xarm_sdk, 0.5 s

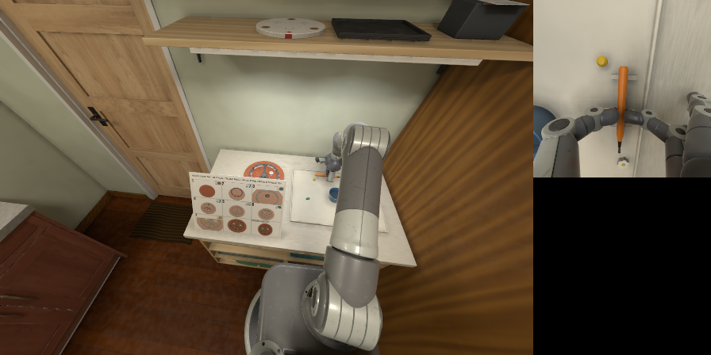R 735 -133 879, 5 0 -100, 100 -3 5, 5, tips 0 -16 157, 30 110 169, 0 12 159, -30 113 166. Base. Camera 16 164 1702, 63 6 -77, 10 -100 0
arm.set_servo_cartesian([734.5, -133.4, 878.8, 177.2, -0.1, 88.2])
arm.set_gripper_position(29)
arm.move_thumb(0.0, -16.3, 157.2)
arm.move_index(30.3, 109.9, 168.5)
arm.move_middle(0.0, 12.3, 158.9)
arm.move_ring(-30.3, 113.5, 166.5)
base.move(0.0, 0.0, 0.0)

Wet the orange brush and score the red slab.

arm.set_servo_cartesian([727.3, -131.7, 918.5, 177.0, -2.2, 87.4])
arm.set_gripper_position(0)
arm.move_thumb(0.0, -13.8, 156.5)
arm.move_index(30.3, 112.3, 166.3)
arm.move_middle(0.0, 7.8, 157.6)
arm.move_ring(-30.3, 117.8, 162.5)
